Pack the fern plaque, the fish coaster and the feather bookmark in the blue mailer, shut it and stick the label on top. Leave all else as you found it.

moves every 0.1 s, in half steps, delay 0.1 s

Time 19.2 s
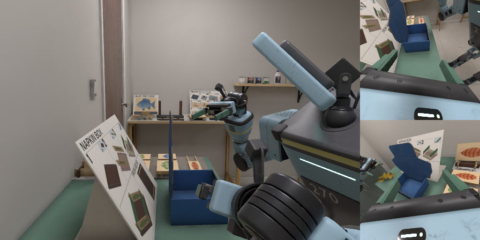C508 R522535495429527435435509575110e582592551 L523558368493538592595529495110e587582302

hold
R500494500 L500494500
R502480501e493484497 L500478500e499484504
R502464501e490470494 L502462500e498468509
R502452500500500502500e489458496 L502450500e498458509
R500446500e488450503 L500448500500500500500e496456509
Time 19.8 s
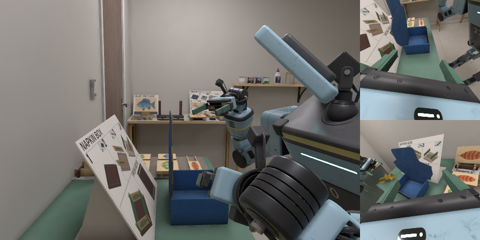C508 R522529495429526435435509575110e580588551 L523551368493538592595530495110e587578303

R500450500e490452502 L498450500e496456507
R500458500e494460499 L500458500e499460506
R498466500e497468497 L500466500e502464508
R498476500500500498500e502478489 L498478500e506470509
R498492499e500492492 L498496500e505488505
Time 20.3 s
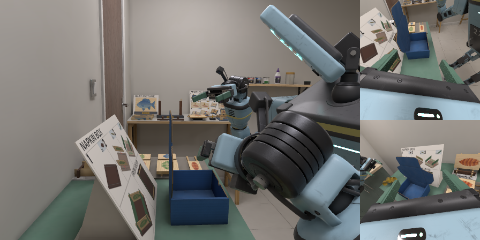C508 R522518495429526435435509575110e578576551 L523539368493538592595530495110e586567305

R498502499 Le500500502
hold
L500494500500500500500
hold
hold
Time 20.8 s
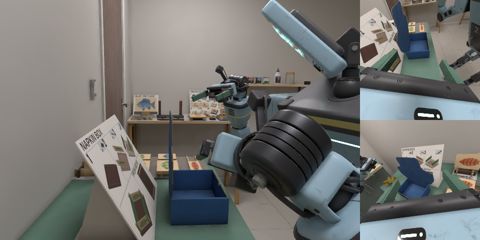C508 R522517495429527435435509575110e578575550 L523540368493538592595529495110e587565306

L498500500
L495500503499498504500
L489500505499496506500
L483498508500494508500e500496498
L476498510499494513500e500492498
L471498509498492517500e498492499
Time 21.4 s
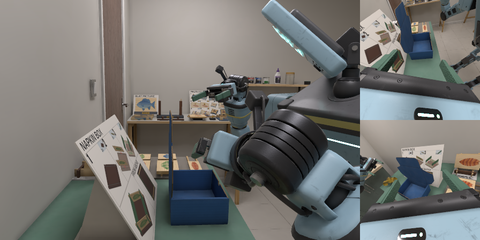C508 R522517495429527435435509575110e578575550 L520539369488538592594534498110e587565306

L465498510496490519500e498494499
L462496511495488524500e498494499
L458494512496488528500e496492499
L453494511495486530500e498492499
L449492510492484535500e496492499
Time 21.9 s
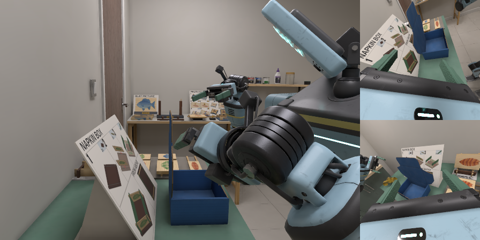C508 R522517495429527435435509575110e578575550 L509539372471537589584554505110e586563306

L447488508491484539500e496490499
L444486507488486544500e496488499
L444482505485484549500e497486497
L443478501484484553500e497488497
L444470497479484558500e497486497
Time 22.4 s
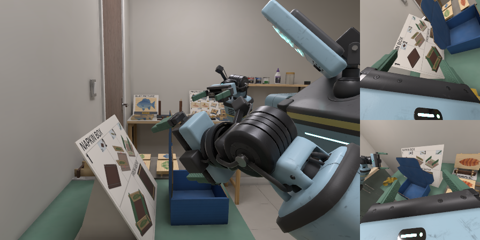C508 R522517495429527435435509575110e578575550 L494535374446529579555584507110e584560306

L445466492474482564500e497484497
L450458489469482569500e497484497
L458450485463482572500e499484494
L463444484459480577500e500482492
L473436482452480583500e502482491
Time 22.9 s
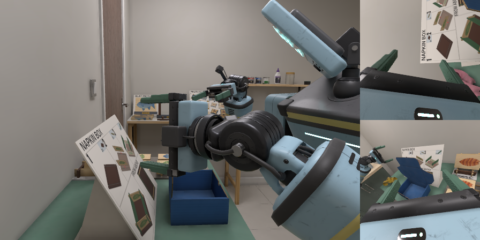C508 R522517495429527435435509575110e578575550 L481524371422507562494598482110e583556305

L485430479445480589500e504482491
L499424480437478593500e506480488
L512424483432474596500e507480488
L526426488427472599500
L536432494423472600500
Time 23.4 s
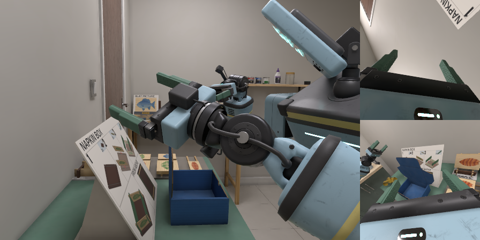C508 R522517495429527435435509575110e578575550 L480504367421469553439537430110e585550302

L545442500422472598500
L551454507424474596500
L555466514425476593500
L556480522425478591500e511466485
L555494526426484587500e507464488
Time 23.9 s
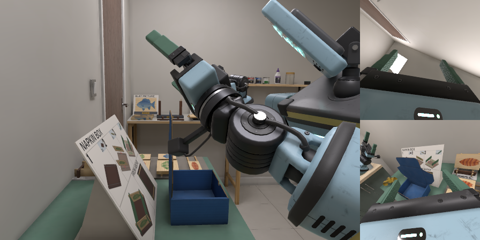C508 R522517495429527435435509575110e578575550 L493491368446451568474433431110e587545299

L554508530427490583500e504470493
L553526533428496580500e503468495
L550542529429502576500
L545556524430506568500
L539566516430510561500
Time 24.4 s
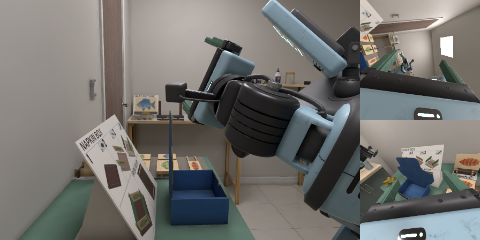C508 R522517495429527435435509575110e578575550 L507497376473476593543410490110e589535296

L532574505429516556500
L527580492429518549500
L521580477432518543500
L516576461434520536500
L513572450435520530500
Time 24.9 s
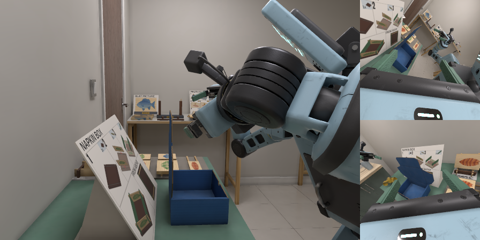C508 R522517495429527435435509575110e578575550 L515518374487530594581448528110e590526296

L509566442438518525500
L508556437443516519500
L506546431446516515500e501478504
L506538429449514510500e501482504
L506528431454512507500
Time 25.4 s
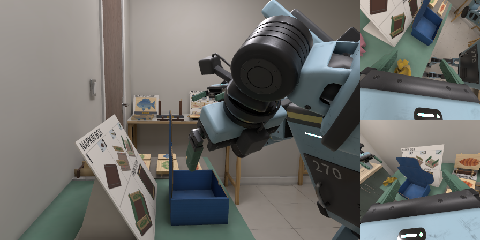C508 R522517495429527435435509575110e578575550 L517534357490574567593483532110e591518296

L507520433458512506500
L508516437462510503500
L507510443467508501500
L507506449471506501500
L506504457475504500500
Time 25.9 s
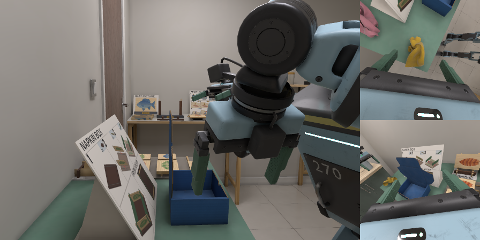C508 R522517495429527435435509575110e578575550 L519538340492592538596497527110e593513297

L506502466482504500500
L504500474487502499500
L502498483491500498500
L500500492
L501500498498500500500
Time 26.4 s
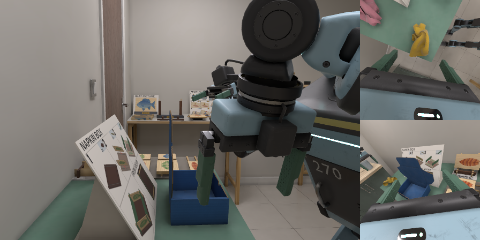C508 R522517495429527435435509575110e578575550 L521538333494596526597500525110e593511297

hold
L500500500
hold
B499499499
B496494494
B490487487
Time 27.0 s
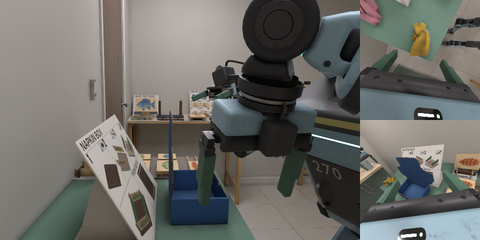C508 R522517495429527435435509575110e578575550 L521539333493597525597500525110e593511297

B484480480
B479474475
B475470471
B474469469
B475469469
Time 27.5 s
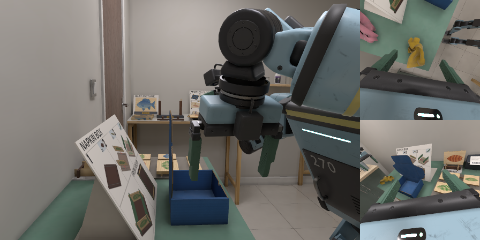C508 R533517518424527441441509580110e593575568 L519539356496597526599500517110e589511314

B477471471
B480475475
B484481481
B490488488
hold
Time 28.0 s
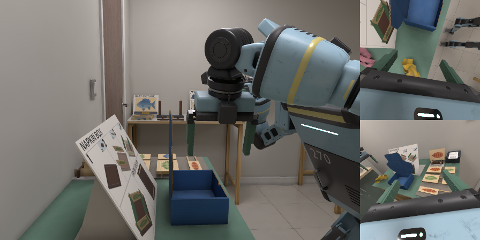C508 R550517546418526449449510586110e615575589 L520538386498597526600500507110e585511337

hold
hold
hold
hold
hold
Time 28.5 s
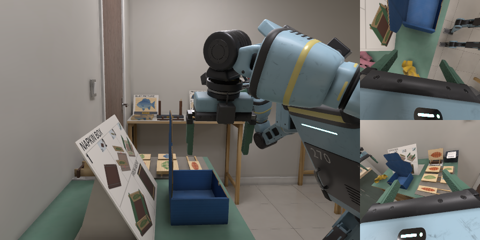C508 R551517547418527450450509586110e616575590 L520539387498597526600500507110e585511339

hold
hold
R469518483501484498500 L463502517500500500460
R440536465505470495500 L428504535500500500460
R427544460504464493500 L410506546500500500460
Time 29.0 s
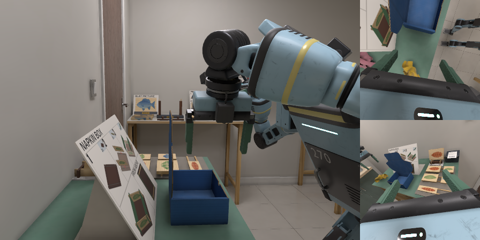C508 R549519546420527446446509584110e616575591 L517538389498596526600500507102e582510341

R429542459504462493500 L413506541500500500460
R432540456504464493500 L430504533498500500467
R436540455507464494500 L448504524
R443540458507468496500 L467502516
R448538461507472496500 L481502508
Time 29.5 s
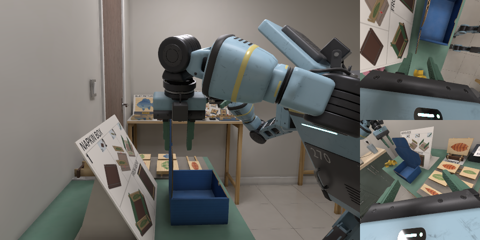C508 R530531534445536425422510562110e610566594 L497540399499597526600499506040e568510365

R454534463509474496500 L490500502
R464530467509478496500e464446506
R467528473510482498500e455478492
R467530473510482498500e436516472
R460540462514478497500e415538452
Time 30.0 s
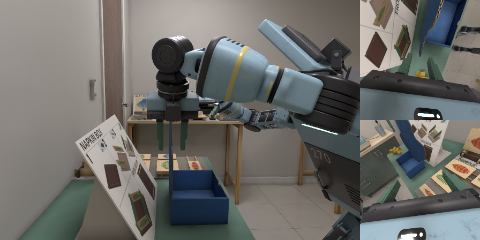C508 R518541525465544418410509543110e600553596 L494540400499597525600500506040e567510370

R455550449518474498500e404528442
R454552445522472499500e410512441
R456550451526474498500
R458548461526476498500
R458546471527478500500
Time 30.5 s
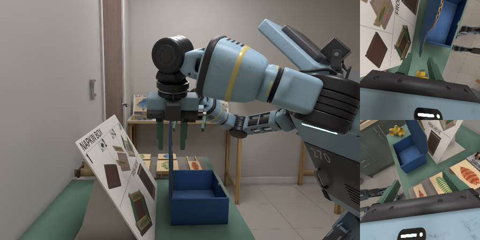C508 R507554512486560421402505521110e576559581 L494540400498597525600500506040e567509369

R459544485529480499500
R460540495531484501500
R463534509531486503500
R463532519533488502500
R463530527533490502500
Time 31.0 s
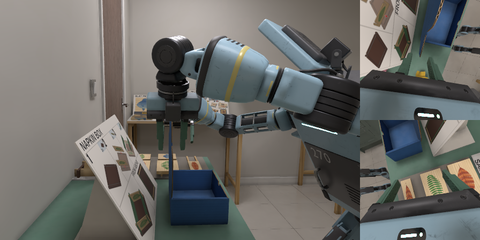C508 R496565508500579439400502503110e562554567 L494540400498597525600500506040e567509369

R464526531533492502500
R471520525527492502500
R478512513521494503500
R486502503515496503500
R493496497
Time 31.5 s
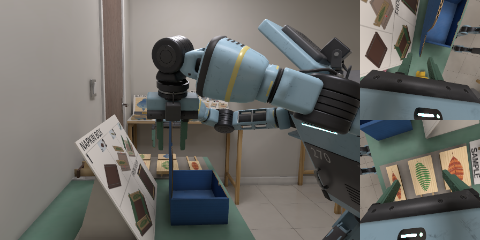C508 R488572515502593463400500495110e555547559 L494540400498597525600500506040e567509369

R497496497502500501500
hold
hold
R500534502
R500568502
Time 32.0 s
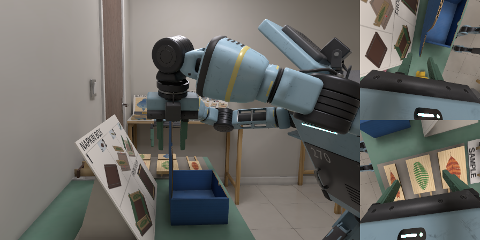C508 R487571514502594466400500494110e554546558 L494540400498597525600500506040e567509369

R501574504
R500560502500500500500
R500550500
R500542500
R498532500
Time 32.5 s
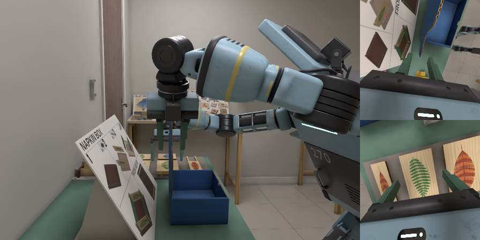C508 R487588515502594466400500494110e557554559 L494540400498597525600500506040e567509369

R498524500
R500514500
R500508500
hold
hold
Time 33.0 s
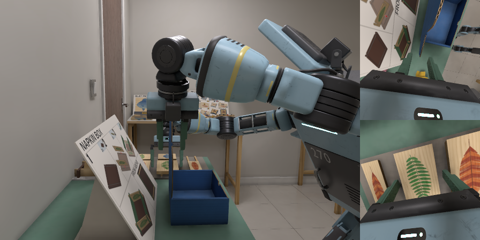C508 R487593515502594466400500494110e557556559 L494540400498597525600500506040e567509369

R500500500500500500460
R500500500500500500460
R500500500500500500460
R500500500500500500460
R500500500500500500490
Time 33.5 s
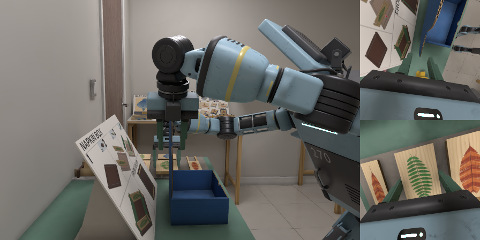C508 R487594515502594466400500494089e557556559 L494540400498597525600500506040e567509369

R500500500500500500490
R500500500500500500490
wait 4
R502472500
R504444499
R509430496
R519436492
R532452486
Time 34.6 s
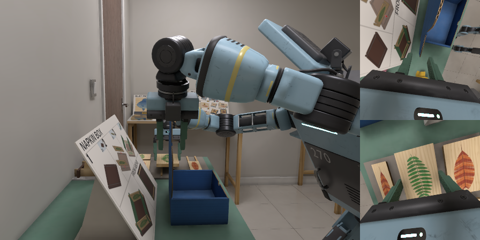C508 R488584514502594466400500494089e557553560 L494540400498597525600500506040e567509369

R545472481
R550482478
R554482475
R563478463e514490525
R570478449502500500500e512482524
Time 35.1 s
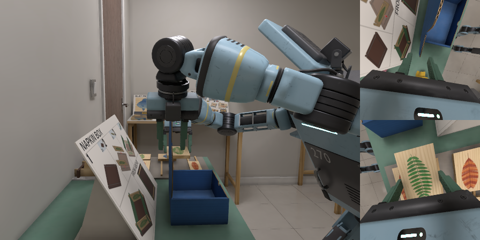C508 R500575509501594466400499494089e560552565 L494540400498597525600500506040e567509369

R558482433e498490500
R539488419
R517494406
R503498399
R498498412 L500500500
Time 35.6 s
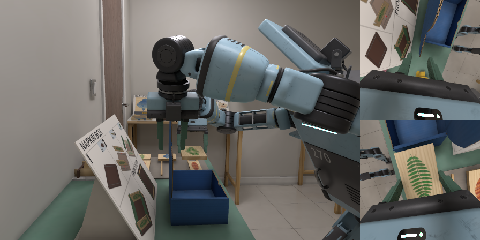C508 R513571490502594467400500494089e557550562 L494540400498597525600500506040e567509369

R497498435
R499498459498500500500
R499498478
R500500490
hold
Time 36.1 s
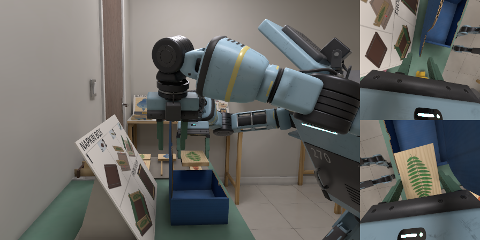C508 R512571474502594466400500494089e551550550 L494540400498597525600500506040e567509369

R500500500
hold
R499500494
R499502459
R498506422
R500508403
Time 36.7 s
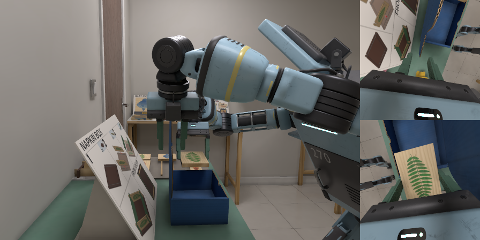C508 R512571470502594466400500494089e550550547 L494540400498597525600500506040e567509369

R500506402
R499510410
R498518420
R499540445
R499560467
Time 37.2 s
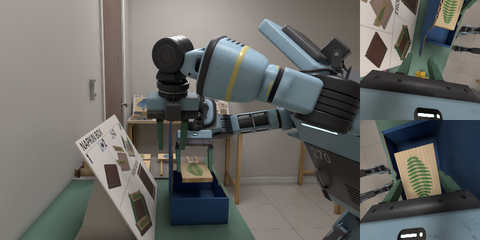C508 R512574445502594466400500494089e545549527 L494540400498597525600500506040e567509369

R499572486
R501572494
R500558498500502500500
R500542498
R500528500
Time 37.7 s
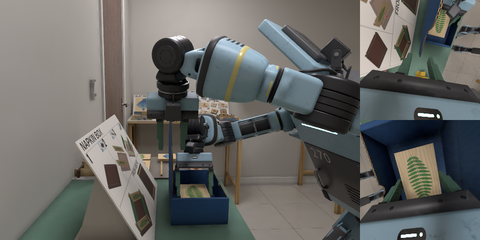C508 R512592440502594466400500494089e547558525 L494540400498597525600500506040e567509369

R500520500
R500512502
R500506500500500498512
R500504500
hold
